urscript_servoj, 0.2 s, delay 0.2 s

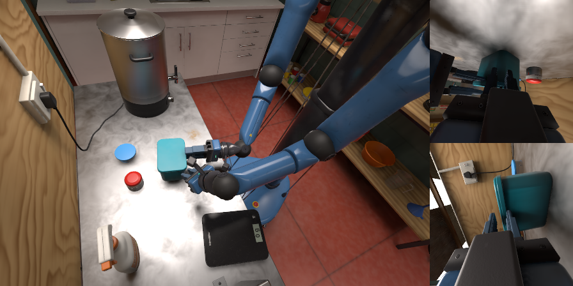R joints -46 12 46 -108 -63 -144, 554 -3 105, 98 -22 0, 0 0 -100, 24. L joints 0 14 72 43 -71 104, 579 75 84, 27 -64 -72, 92 39 0, 20. Torso joints 845. Camera 695 388 759, -32 -50 -81, -91 38 13
servoj([-0.7987, 0.2160, 0.8071, -1.8819, -1.1078, -2.5205]) # right
rq_move(190) # right
servoj([0.0058, 0.2415, 1.2529, 0.7478, -1.2397, 1.8117]) # left
rq_move(200) # left
set_torso([0.845])

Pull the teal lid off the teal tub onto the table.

servoj([-0.7897, 0.2195, 0.8045, -1.8851, -1.0991, -2.5196]) # right
servoj([0.0002, 0.2455, 1.2471, 0.7470, -1.2347, 1.8152]) # left
